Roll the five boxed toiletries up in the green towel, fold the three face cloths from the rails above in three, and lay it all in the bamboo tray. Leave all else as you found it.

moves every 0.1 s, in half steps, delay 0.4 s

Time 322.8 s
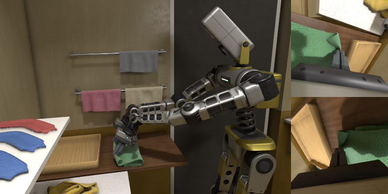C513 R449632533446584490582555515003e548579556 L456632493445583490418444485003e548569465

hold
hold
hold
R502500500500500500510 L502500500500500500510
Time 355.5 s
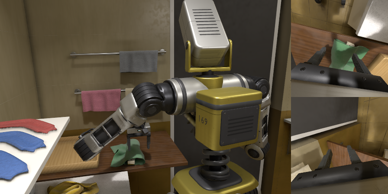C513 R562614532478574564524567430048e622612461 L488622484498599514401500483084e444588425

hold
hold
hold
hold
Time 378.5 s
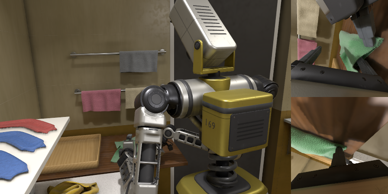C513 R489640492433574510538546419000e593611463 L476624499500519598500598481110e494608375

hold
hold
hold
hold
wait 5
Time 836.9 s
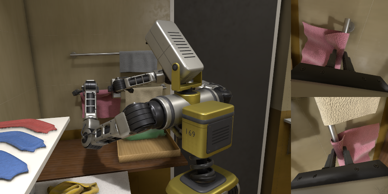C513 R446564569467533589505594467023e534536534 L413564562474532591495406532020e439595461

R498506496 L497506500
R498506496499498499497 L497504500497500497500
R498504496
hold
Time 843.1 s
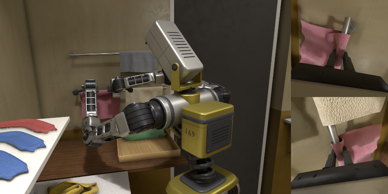C513 R445565573467535588506594465021e534538535 L412565566474535590494407535021e440593464

R500498500 L500496500
R501500499
L500498500
R501502499 L501500499
R501504499 L501502499
R501506499 L501504499500500500497
R501508496 L501506499
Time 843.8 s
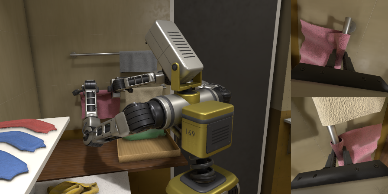C513 R445565573467534588506594466020e534538535 L412565566474535590494406534021e440594464

R501512496499500499507 L500510497500500500506
R501514496 L500512497
R500514494 L500514497
R500510497499500499497
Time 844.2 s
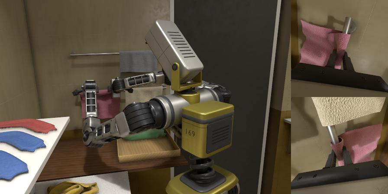C513 R445565572467533588505594466020e534538535 L412565565474534590494406533020e440594464

R500508494
R500508492 L501506496
R501508487 L501506493
R501506484 L500506492
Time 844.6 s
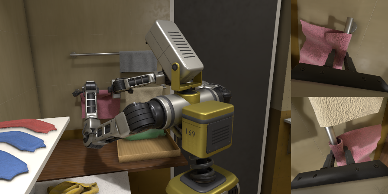C513 R445566572467533588505594466028e533538535 L412565565474533591495406533027e440595463

R501506484 L500506492
R498506485 L500506492
R498506485 L500504492
R499506483 L500504492
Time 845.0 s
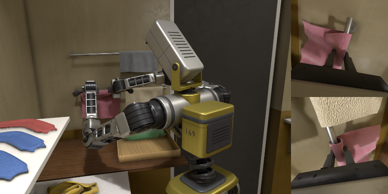C513 R446565571468534588505594466027e534538535 L412565564474533591495406533028e440595462

R499506483 L498506493
hold
R498510493499498499500
hold
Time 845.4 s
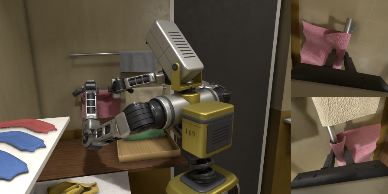C513 R446564569468533588505594466027e534537535 L413565563474533591495406533027e439596462

hold
hold
hold
hold
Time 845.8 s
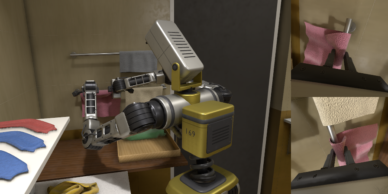C513 R446564569467533589505594467027e534537535 L413565562474533591495406533027e439596461

hold
hold
hold
hold
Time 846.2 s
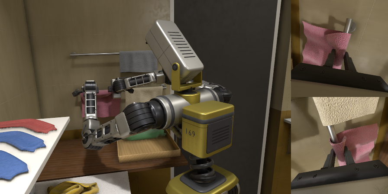C513 R446564569467533589505594467027e534537535 L413565562474533591495406533027e439596461

hold
hold
hold
hold
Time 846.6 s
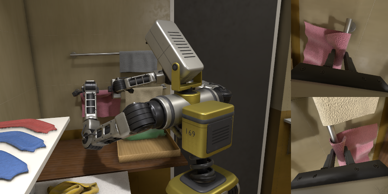C513 R446564569467533589505594467027e534537535 L413565562474533591495406533027e439596461

hold
hold
hold
hold
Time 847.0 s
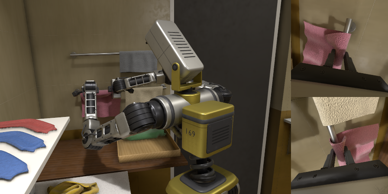C513 R446564569467533589505594467027e534537535 L413565562474533591495406533027e439596461

hold
hold
hold
hold
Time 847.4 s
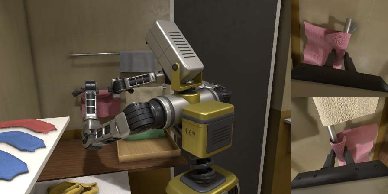C513 R446564569467533589505594467027e534537535 L413565562474533591495406533027e439596461

R498510493497500497497 L497508497497500500497
hold
L497508497496500499497
hold
L498510496497498500497
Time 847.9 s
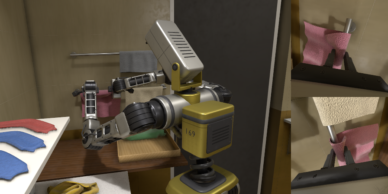C513 R446564569467533589505594467027e534537535 L413565562474533591495406533027e439596461

hold
R497510494499498499497 L497512497496500499497
hold
R498512493496498499497 L497514497496500499497
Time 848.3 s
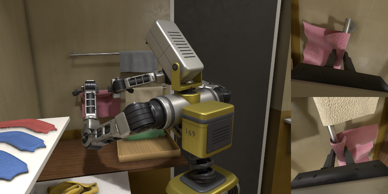C513 R446564569468533589505594467027e533537535 L413564562474533591495406533024e439595462

hold
L497514497
R497510494497500497500 L499512499
R497508494 L499510499
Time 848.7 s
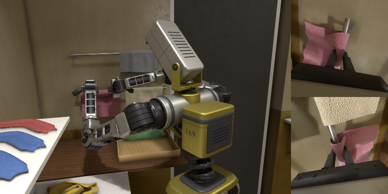C513 R446564569467532589505594468023e534537535 L413564562474532591495406532021e439595462

R497508494497500497497 L497508500
R497506494 L497506500
R497504494499498499497 L499504499
R497504494
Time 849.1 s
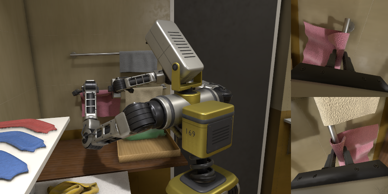C513 R446564569467533589505594467023e534537535 L413564562474532591495405532021e439595462

R498504490 L498502496
R500502489 L498502493
R500502489 L498500490
R500502489 L500500489
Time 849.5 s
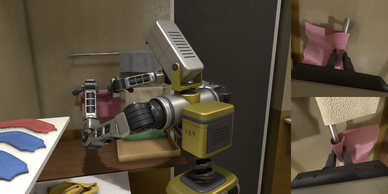C513 R446563569468533589506594467020e534537535 L413564562474534591495406533020e439595462

R501502487 L501500490499500499497
R501502487 L501500493
R500502489497500500497 L501502493500500500497
R500504492 L501502496
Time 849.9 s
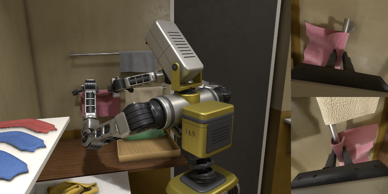C513 R446563568467533589506594467020e534537535 L413563562474534590495406534020e439595461

R501502493499500499497 L503500497500500500497
R503502494 L503498497
R501500496499500499497 L501498496500500500497
R500498494 L501498493
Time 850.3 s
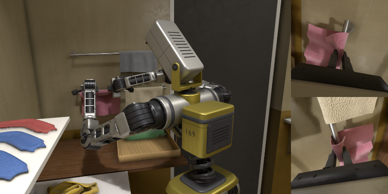C513 R446562565467533588505594467018e534536534 L413563559474534590495406534016e438596460

R500498492499500501497 L500498492500500500497
Re500490494 L498498493
R500500497500500500497
hold
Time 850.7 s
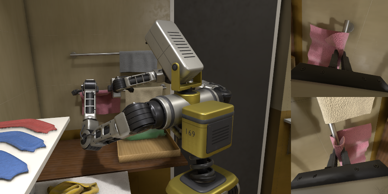C513 R446562564468534588506594466013e534536534 L413563558474534590495406534011e438596460

R500500500
hold
hold
hold
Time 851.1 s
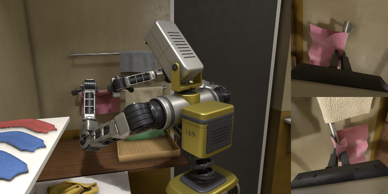C513 R446562563467534588506594466011e534534533 L413562557474534590495406534010e438596459

hold
hold
hold
hold
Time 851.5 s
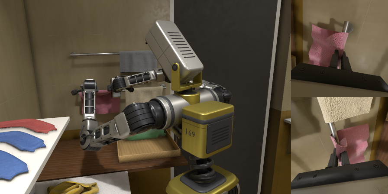C513 R446562563467534588506594466011e534534533 L413562557474534590495406534010e438596459

hold
hold
hold
hold
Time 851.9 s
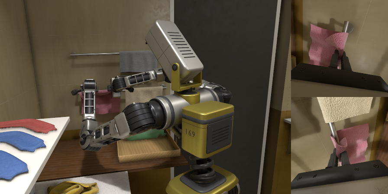C513 R446562563467534588506594466011e534534533 L413562557474534590495406534010e438596459

hold
hold
hold
hold
hold
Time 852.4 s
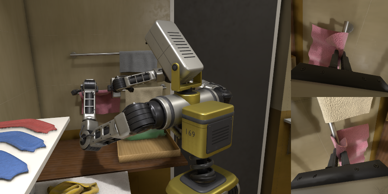C513 R446562563467534588506594466011e534534533 L413562557474534590495406534010e438596459

hold
R501498496500500500497 L501498496500500500497
R502494491 L502496491500500500497
R504492484501500501497 L504492484
